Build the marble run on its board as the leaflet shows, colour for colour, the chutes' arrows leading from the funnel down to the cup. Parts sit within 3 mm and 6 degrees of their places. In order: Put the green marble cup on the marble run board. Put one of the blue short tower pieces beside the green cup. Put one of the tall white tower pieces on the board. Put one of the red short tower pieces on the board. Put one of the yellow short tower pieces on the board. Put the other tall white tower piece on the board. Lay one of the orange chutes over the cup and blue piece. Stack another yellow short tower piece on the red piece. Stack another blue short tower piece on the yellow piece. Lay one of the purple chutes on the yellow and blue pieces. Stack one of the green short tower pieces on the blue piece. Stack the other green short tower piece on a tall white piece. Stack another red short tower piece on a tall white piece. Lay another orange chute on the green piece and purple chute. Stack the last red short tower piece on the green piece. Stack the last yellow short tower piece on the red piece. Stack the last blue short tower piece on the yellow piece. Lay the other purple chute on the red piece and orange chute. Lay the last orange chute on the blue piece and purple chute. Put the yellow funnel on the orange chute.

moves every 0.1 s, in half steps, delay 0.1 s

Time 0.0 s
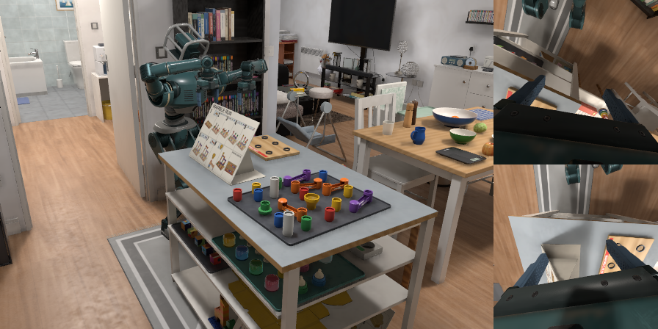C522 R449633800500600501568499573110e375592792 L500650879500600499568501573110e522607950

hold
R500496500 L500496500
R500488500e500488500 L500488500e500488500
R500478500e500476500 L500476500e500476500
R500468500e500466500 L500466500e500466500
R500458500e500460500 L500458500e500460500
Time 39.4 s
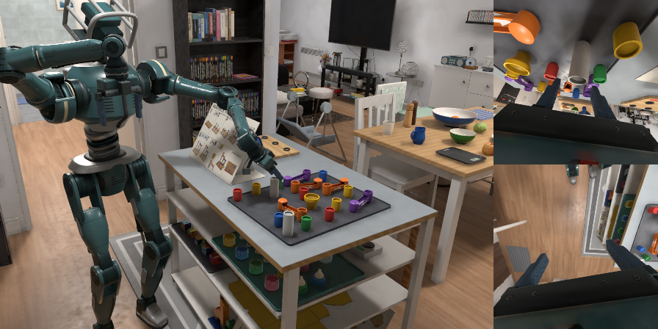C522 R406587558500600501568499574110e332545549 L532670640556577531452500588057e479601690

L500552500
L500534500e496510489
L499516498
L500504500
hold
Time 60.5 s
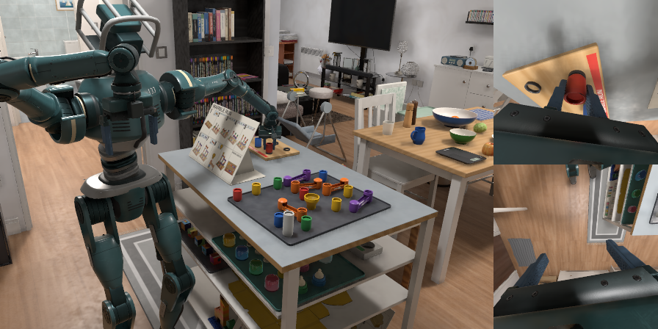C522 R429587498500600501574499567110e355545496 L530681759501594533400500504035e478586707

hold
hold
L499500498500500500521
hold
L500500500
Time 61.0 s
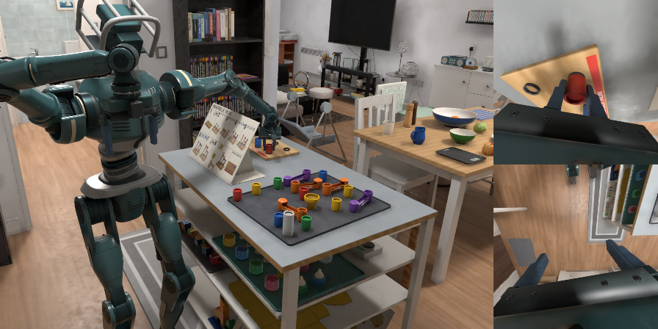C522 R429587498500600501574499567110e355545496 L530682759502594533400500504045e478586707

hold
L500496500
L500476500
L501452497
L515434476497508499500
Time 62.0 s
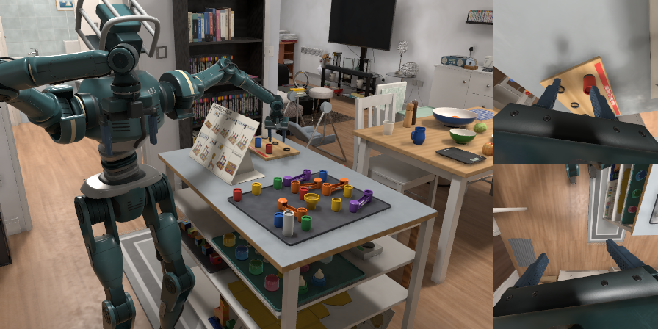C522 R429587498500600501574499567110e355545496 L541665742508595529403501524056e475573708

L574502388497546497500e525516487
L576502386498548494500
L576502386498550494500
L576502386500552494500
L576500386501552491500
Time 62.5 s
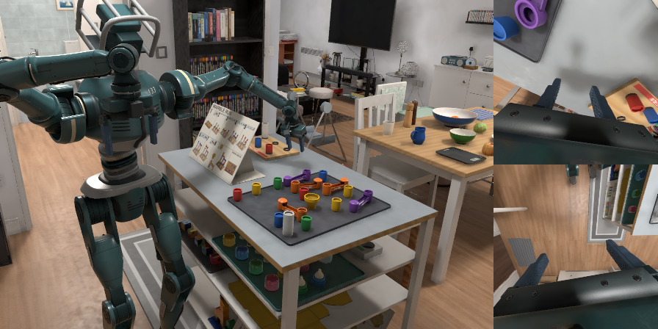C522 R429587498500600501574499567110e355545496 L563665708524595518426506567056e486578702

L574500388503550491500
L576500386505550490500
L576500386507548489500
L574500388509544489500
L574498388509542489500
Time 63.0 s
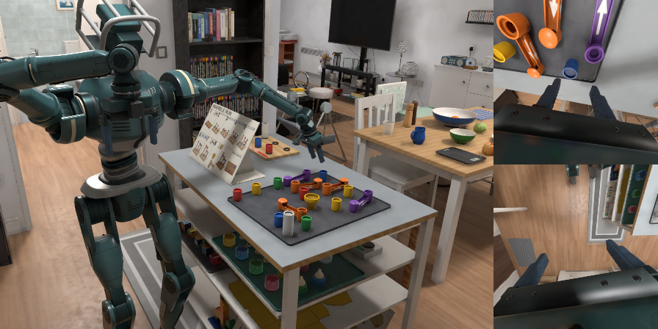C522 R429587498500600501574499567110e355545496 L584665678539592509465506593056e498585691

L574498387509538489500
L571502390507532489500
L567510397507526489500
L557520413506520492500e538530413
L536528444503512495500
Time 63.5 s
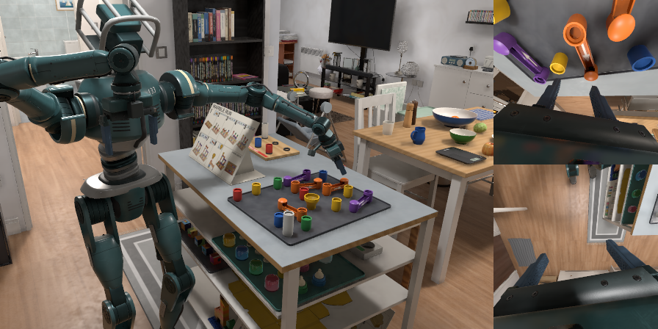C522 R429587498500600501574499567110e355545496 L603667648549587502496501600056e511595669

L518528473
L506522494
L502510499
hold
hold
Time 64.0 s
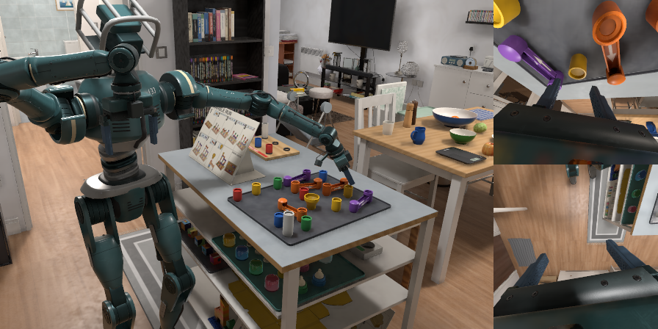C522 R429587498500600501574499567110e355545496 L607672642550587500499500600056e512598664

L500500500
hold
L500504500
L500520500
L499536498
L501546497
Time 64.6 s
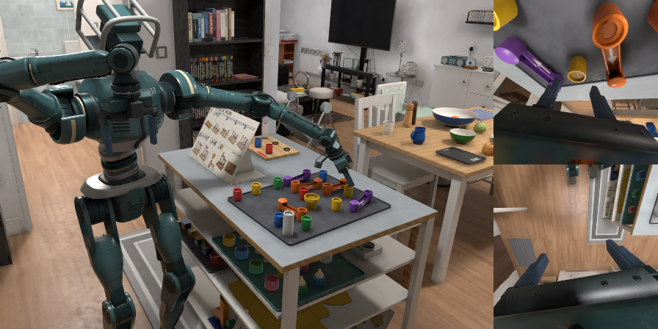C522 R429587498500600501574499567110e355545496 L607676642550587501499500600056e513600662

L500550500
L500540500
L500526500
hold
hold
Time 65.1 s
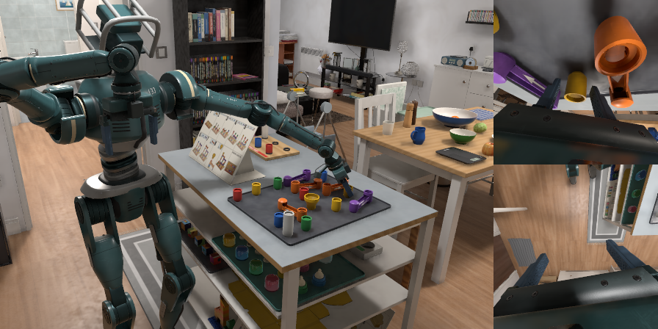C522 R429587498500600501574499567110e355545496 L607685642550587501499500600056e513606656

L500500500
L500502500500500500468
hold
L500500500
hold
hold
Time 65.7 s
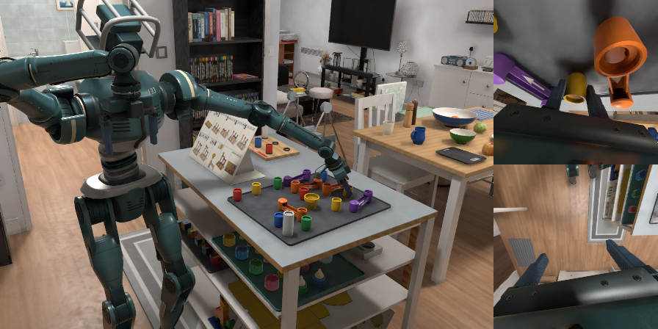C522 R429587498500600501574499567110e355545496 L607685642550587501499500600036e513607656

hold
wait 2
L500478500
L499454503500498500500
L495436523501492502500
L489430544499486503500
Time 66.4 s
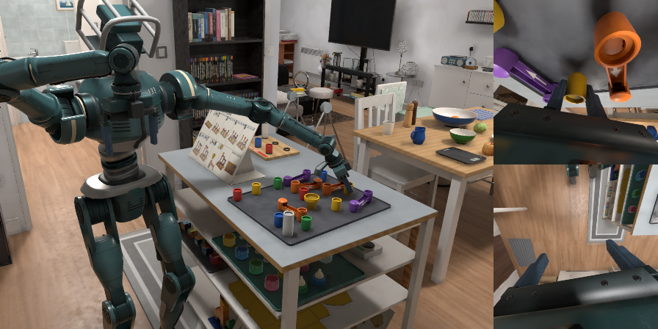C522 R429587498500600501574499567110e355545496 L607678643550587501497500600036e512601662

L480448578499478503500
L472472606499472504500
L470490618499468504500
L470496618501464502500
L469498620501462502500
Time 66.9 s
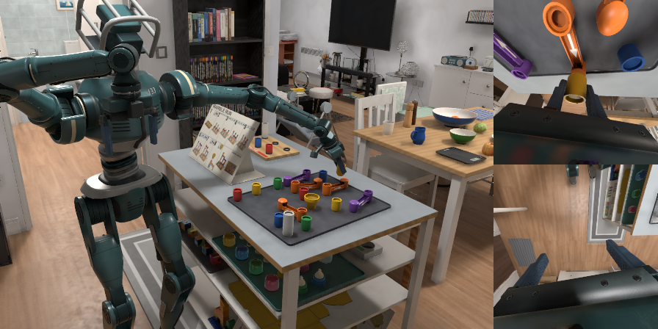C522 R429587498500600501574499567110e355545496 L600669668546588513473500596036e506593679

L469500620500462500500
L467500623502462499500
L470500618504466499500
L472498611503470497500
L472498600501476497500
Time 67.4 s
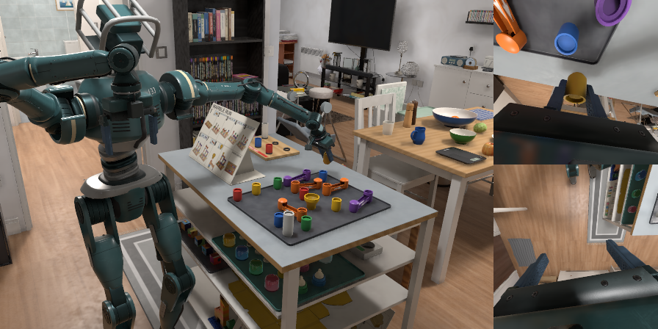C522 R429587498500600501574499567110e355545496 L592669701539587529442499581036e501589687

L479498581501482497500
L488498557501490497500
L493500530
hold
hold
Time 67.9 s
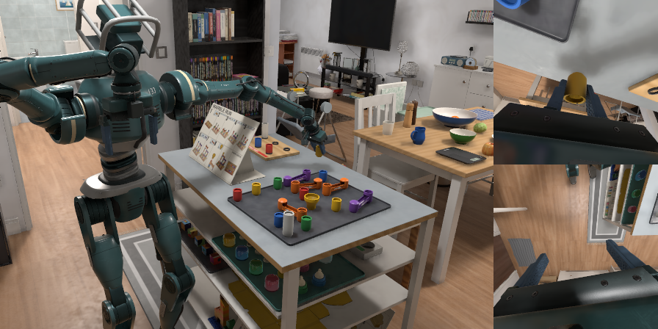C522 R429587498500600501574499567110e355545496 L588669717537587533433500574036e500589689

hold
B496501501
B486503503
B472507506
B459510509
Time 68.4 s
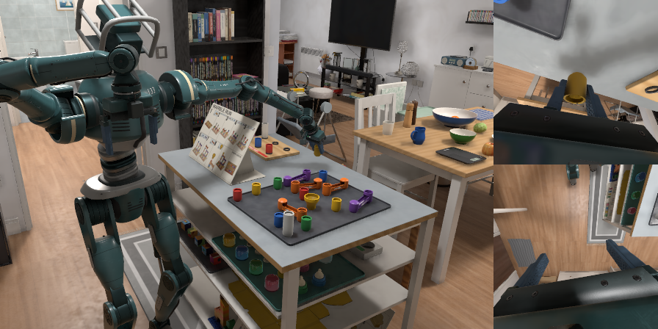C522 R427587503500600501573499568110e353545501 L584668723537586534432499574036e496589695

B450512512
B445513513
B443514513
B446513512
B454511511
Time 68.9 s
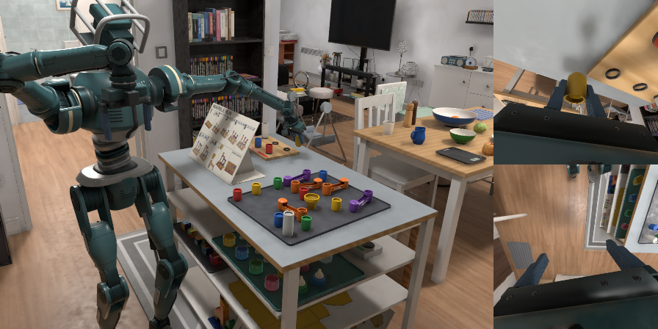C522 R417587533500600501570499571110e343545526 L563668760536587535429500571036e477589727

B465508508
B478505505
hold
hold
hold
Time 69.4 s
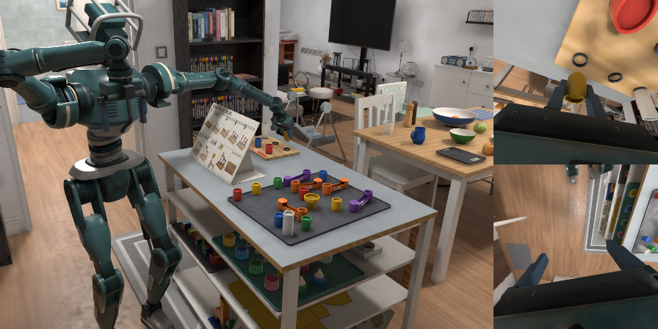C522 R413587542500600501569499573110e340545534 L555669772535587536428500569036e470589737

L500500500500498500500
hold
L498500501500500500500
hold
hold
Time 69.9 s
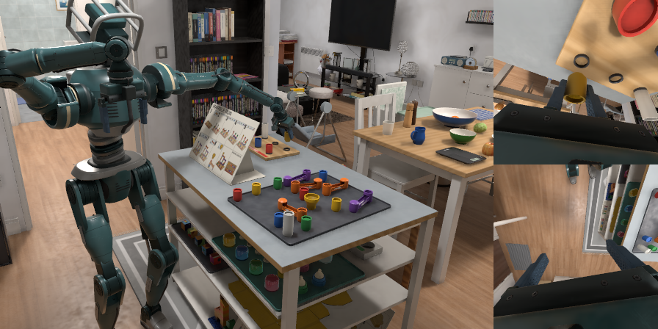C522 R413587542500600501569499573110e340545534 L555669771535587536428500569036e470589737

hold
L496502508
L494506513500498500500
L495516510
L499524503
L500518500
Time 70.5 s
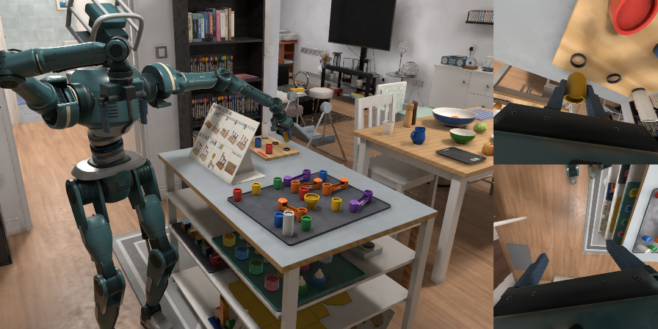C522 R413587542500600501569499573110e340545534 L554671773534587537427500568036e471590736

L499508498
hold
L500500500
hold
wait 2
L501510497
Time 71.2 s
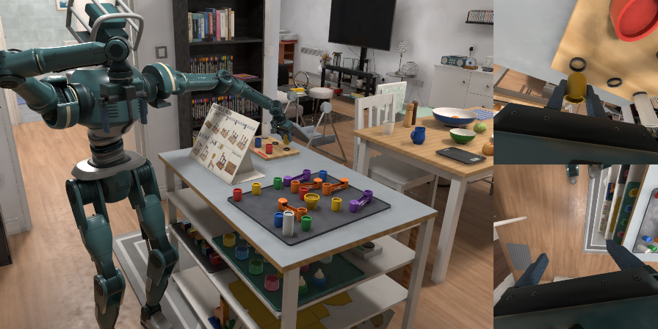C522 R413587542500600501569499573110e340545534 L554673773534587537427500568036e471591736

L503522497
L503530497
L502528499
L500522500
L500516500
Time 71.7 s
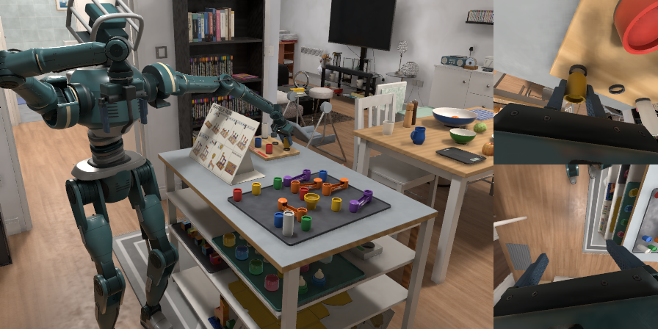C522 R413587542500600501569499573110e340545534 L555679773534587537427500568036e473596732

L499512498
L500508500
hold
hold
hold
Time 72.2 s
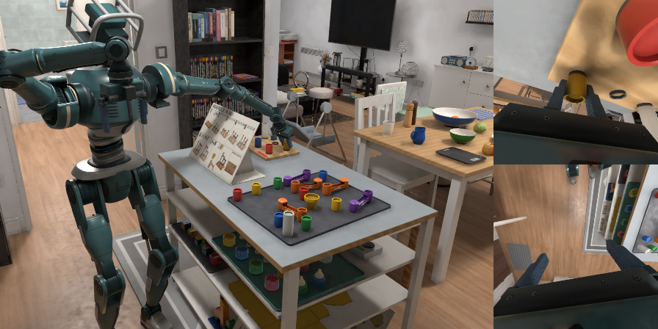C522 R413587542500600501569499573110e340545534 L555681773534586537427500568036e474597731

L500500500500500500521
hold
hold
hold
hold
hold
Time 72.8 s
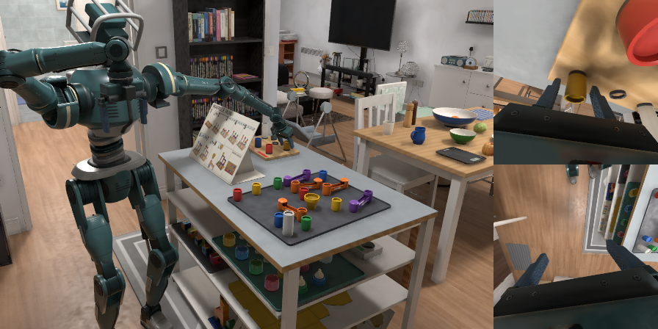C522 R413587542500600501569499573110e340545534 L555681773534586537427500568057e474597732

L500486500
L500464500
L501442485498504501500
L502430457497510503500
L504436425497516505500
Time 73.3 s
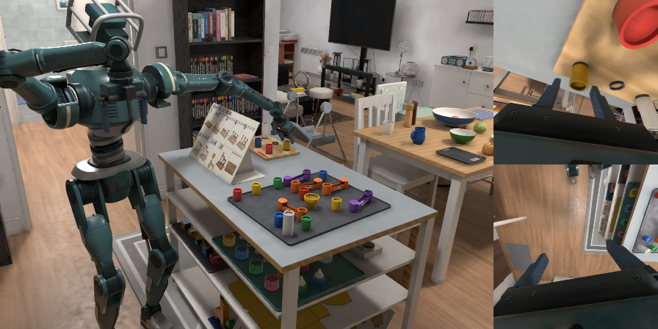C522 R413587542500600501569499573110e340545534 L555670768535587534429500571057e470588737

L507462394496522508500
L508486373494526508500
L508500367494528508500
L505502365494530508500
L504502368494532508500
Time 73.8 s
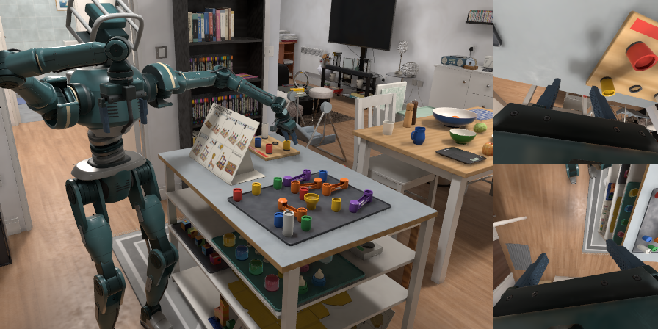C522 R413587542500600501569499573110e340545534 L557665735535591522449499586057e470586738

L502502368494534506500
L501502365494538506500
L499498365493538504500
L496498368492538503500
L493498365492540503500
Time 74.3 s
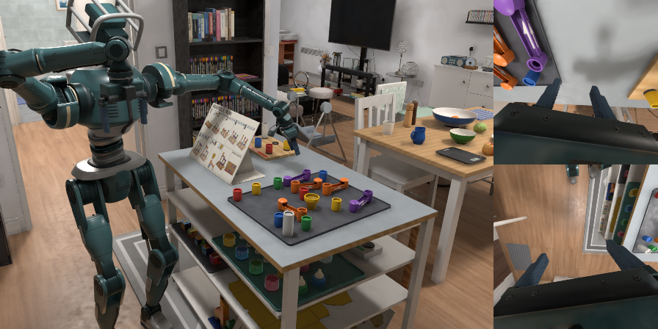C522 R413587542500600501569499573110e340545534 L557665699536593505482502598057e475591731

L491496366494542500500e526512464
L489494368493542498500
L486492365492542496500
L483492368492542496500
L483490367492542494500
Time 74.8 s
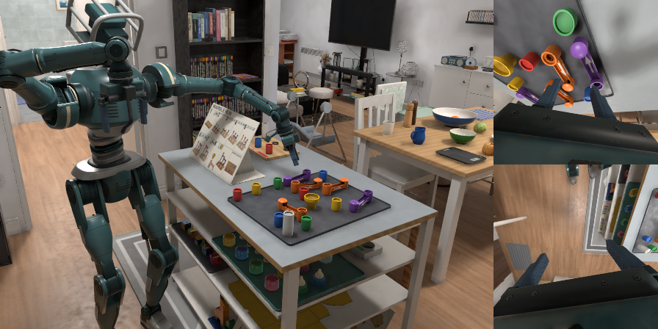C522 R413587542500600501569499573110e340545534 L554663662535592485521508597057e481595721

L481490367493540492500
L481488367492540490500
L479488370492538490500e519512443
L480488372494536487500e519510437
L479488370493536485500e517514431
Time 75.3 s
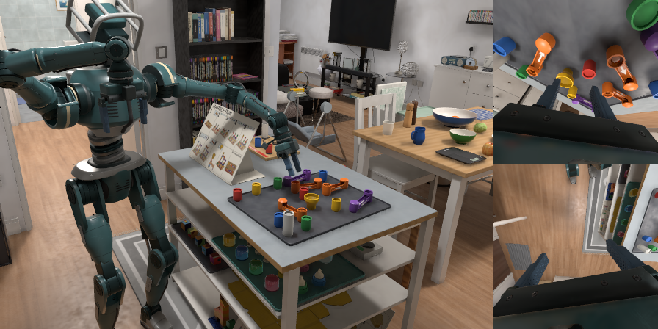C522 R413587542500600501569499573110e340545534 L549659626535587466556510582057e487599705

L479488370494532487500e513514426
L479488368494530487500e511512418
L480488372493528485500
L479488370493526485500
L477488370496524487500
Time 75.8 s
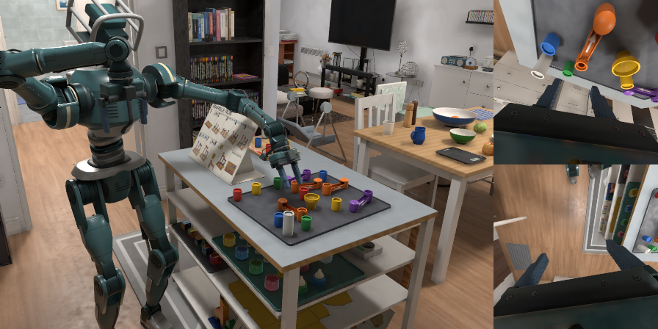C522 R413587542500600501569499573110e340545534 L543656590534581451578505562057e489603682

L480494378496520489500
L482504390496516489500
L486516416497510492500
L493526454
L498526482
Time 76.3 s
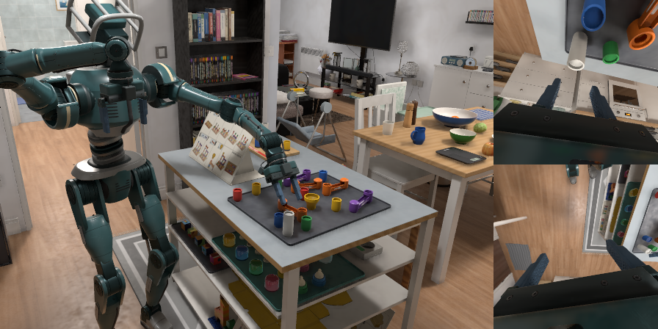C522 R413587542500600501569499573110e340545534 L539659564533577446585500552057e484606659

L501516496
hold
L500502500
hold
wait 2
L499524498
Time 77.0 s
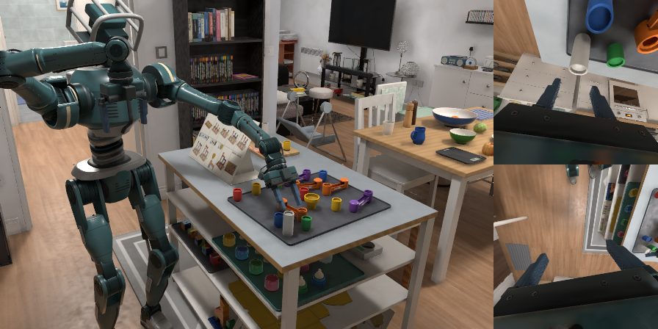C522 R413587542500600501569499573110e340545534 L539661564533577445585500552057e483607658

L499550496
L497566497e480524479
L500564500e478522480
L501550502
L500532500
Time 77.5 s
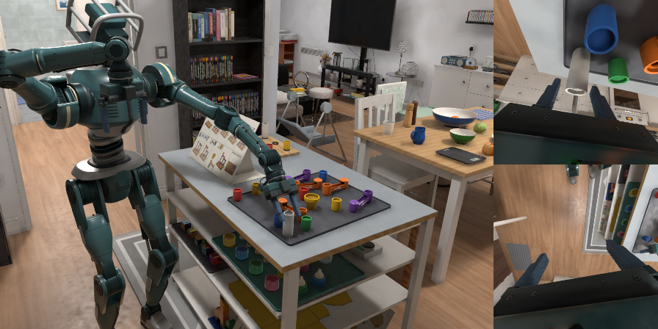C522 R413587542500600501569499573110e340545534 L539675563533577446585500552057e479613652

L500516500
hold
hold
L499500498500500500468
hold
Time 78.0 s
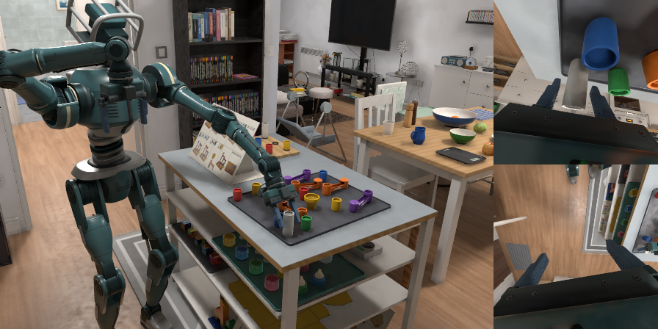C522 R413587542500600501569499573110e340545534 L539678563533577446585500552056e477614651

hold
hold
hold
hold
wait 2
L500474500
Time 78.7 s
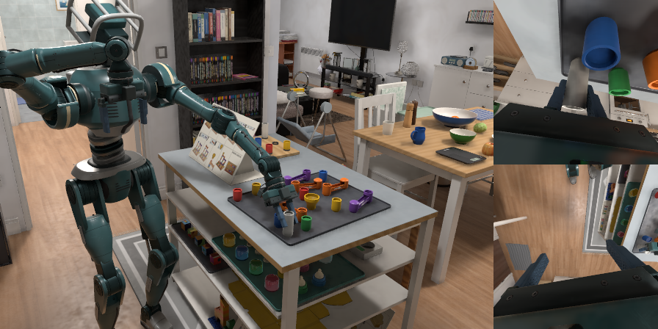C522 R413587542500600501569499573110e340545534 L539678563533577446585500552035e477614651

L501448504
L507430527501494504500
L512426553503488508500
L521446588503484509500e539464590
L528472613504482511500
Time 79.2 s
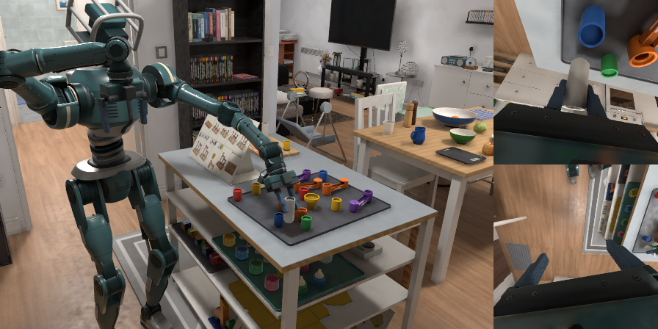C522 R413587542500600501569499573110e340545534 L541662571534578448582502557035e486606667

L530492627506478513500
L531498631507474515500
L532502633507472515500
L531504631506472513500
L531502631508468512500e496480575
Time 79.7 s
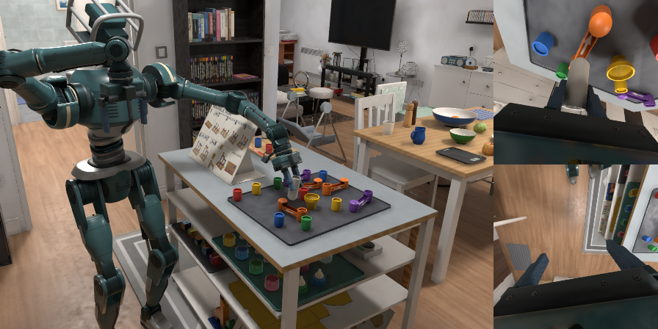C522 R413587542500600501569499573110e340545534 L549661606535585461566507575035e489602692

L529502630508466512500e495476567
L529500631508464510500
L528502632510464509500
L523500631510464509500
L519500633509462508500
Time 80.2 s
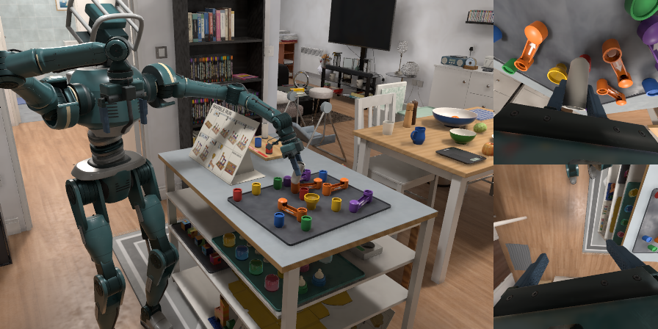C522 R413587542500600501569499573110e340545534 L556661642536591479538506592035e486597710

L515500632508460504500
L514500635509460503500
L509498632509460501500
L504500632508458499500
L500498633508460499500
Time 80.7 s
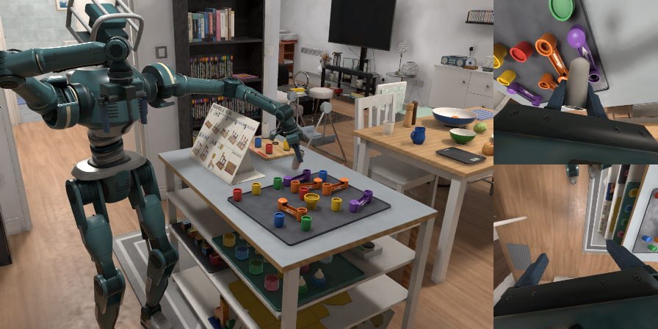C522 R413587542500600501569499573110e340545534 L559661679537593500500500600035e480593724

L499498633509460497500
L495498635509460495500
L490500632508462493500
L488498633508462491500
L483496632508464491500
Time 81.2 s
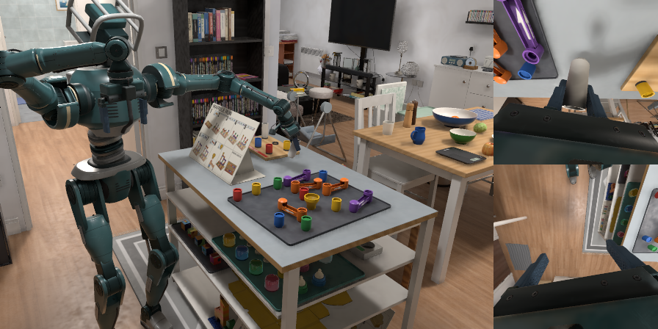C522 R413587542500600501569499573110e340545534 L558661715537590521463494593035e472588736

L481496631508466491500
L478496630507466489500
L476496630506468487500
L474498631508470487500
L474498629506472487500e476490523
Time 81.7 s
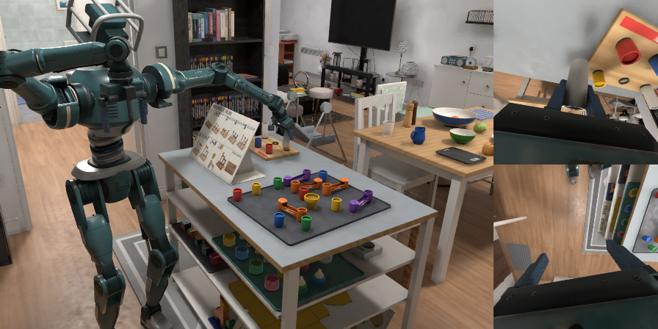C522 R413587542500600501569499573110e340545534 L552660751537585539435494576035e464581743

L474496629506474487500e479492518
L475496627506478487500
L473500627505480490500
L476508618503484491500
L480518597504488492500
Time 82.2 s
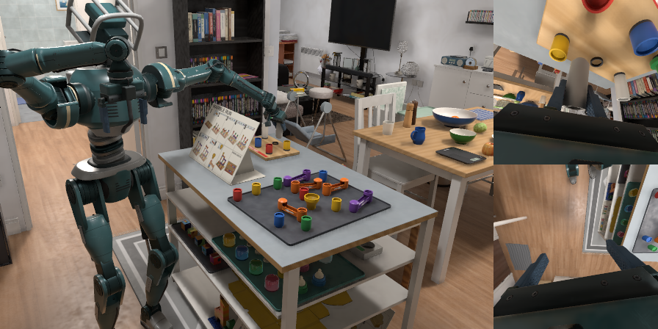C522 R413587542500600501569499573110e340545534 L544660787535579551419498559035e461580745

L489526561
L495530529502498499500
L499520509
L499508503
hold
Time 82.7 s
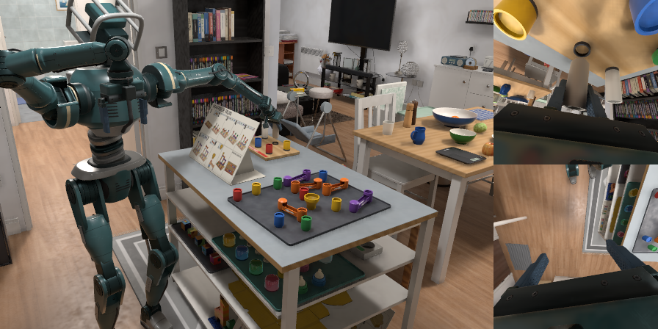C522 R413587542500600501569499573110e340545534 L542666799536577554417500555035e465584743

hold
hold
hold
L501514497
L501524497497500499500
L502530499
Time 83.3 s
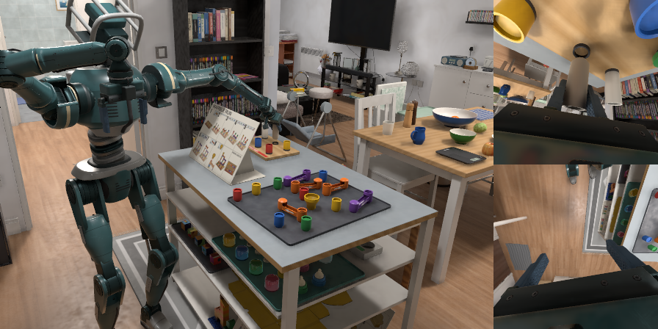C522 R413587542500600501569499573110e340545534 L542668798535577553417500556035e465585742

L501528502
L500522500
L500516500
L500510500
L499508498
